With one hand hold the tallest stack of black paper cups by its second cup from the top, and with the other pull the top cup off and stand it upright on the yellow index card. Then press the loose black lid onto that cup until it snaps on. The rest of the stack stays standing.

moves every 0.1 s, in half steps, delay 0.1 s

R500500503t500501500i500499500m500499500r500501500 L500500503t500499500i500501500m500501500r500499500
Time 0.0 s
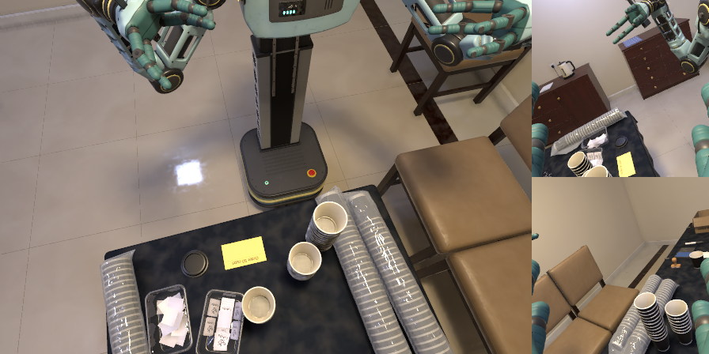C563 R466596359579507439441535428112t519434631i519566631m481566631r481434631e428665415 L585595367401507490494540591112t519566631i519434631m481434631r481566631e628649421

R508508497t500505500i500495500m500495500r500505500 L487502502503496500500t500495500i500505500m500505500r500495500
R522520485500498503500 L469508501508488500500t500495500i500505500m500505500r500495500
R537536472500498506500t500502500i500499500m500499500r500501500 L449514499516480498500t500498500i500502500m500502500r500498500
R550548462500498508500t500507502i500489503m500489503r500511503 L432522497520474497500t500493502i500512503m500512503r500488503
R559558454500498511500t500501500i500499500m500499500r500501500 L418530494523468496500t500499500i500502500m500502500r500498500
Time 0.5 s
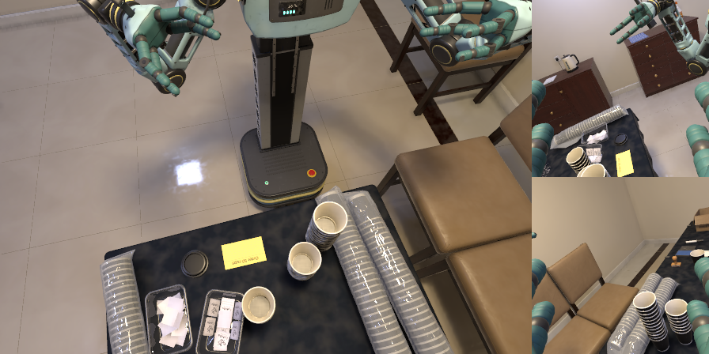C563 R471601355579509440441534427104t519440632i519560632m481560632r481440632e430667417 L578597366402509482486534593104t519560632i519440632m481440632r481560632e628651424

R566566447502498513500t500507501i500490502m500490502r500510502 L408538490524464498500t500494501i500510502m500510502r500490502
R572572444502496516500t500511502i500482502m500482502r500518502 L403546486524460498500t500489501i500516502m500516502r500484502
R576574442502496516500t500498499i500503499m500503499r500497499 L402554482524458498500t500502499i500496498m500496498r500504498
R579576442502496518500t500493498i500509497m500509497r500491497 L406566478523458499500
R579576442503498520500 L410578470521456501500i500489497m500489497r500511497
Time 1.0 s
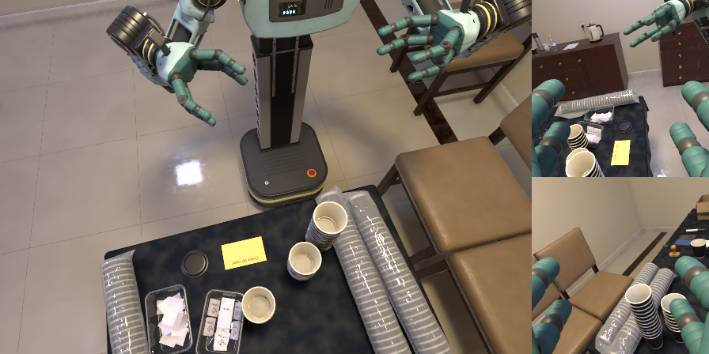C563 R484613345580516442440530426090t519445633i519551634m481551634r481449634e432668418 L562605362409515462465521591090t519555632i519448633m481448633r481552633e628655429

R580576444505498521500 L421590464519458504500e477536528
R580574444505498524500 L429602458516458504500e466544528
R583574443505498524500 L443612452511460505500e456552533
R583574443505496527500 L456618448509462505500i500499500m500499500r500501500e449554537
R584574445507496528500e516484433 L468622446504466507500
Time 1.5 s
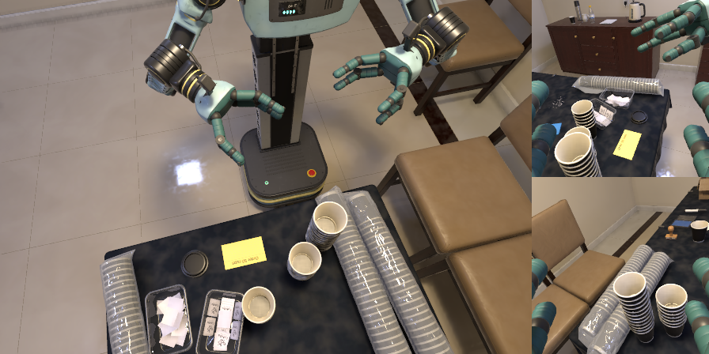C563 R500628334577529444437523426104t519440631i519560631m481560631r481440631e431666413 L548624353422519440441509580103t519560631i519441631m481441631r481559631e623662434

R583572446507496531500e527484427 L480626443502468507500
R585572448508498532500 L490630441500472508500
R587570448508498535500 L499630439497476509500
R589570449510496536500 L509630440496478510500
R588568450508496538500 L515630440495482511500
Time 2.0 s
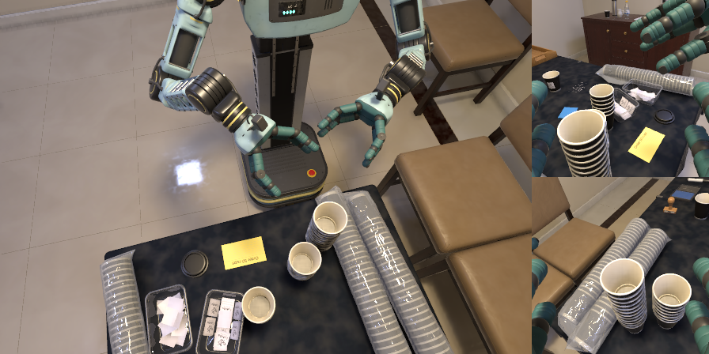C563 R518644322570549448435512425104t519440631i519560631m481560631r481440631e438662396 L545650339435514425425504566104t519560631i519440631m481440631r481560631e612672444

R583564455510496536500 L521626443493484513500
R575556461510498536500 L522616447493486513500
R564546467508498532500e572478444 L522602453493488510500
R554538474507498528500 L520586458495488509500e567440437
R539526482505498521500 L523564470e574428430
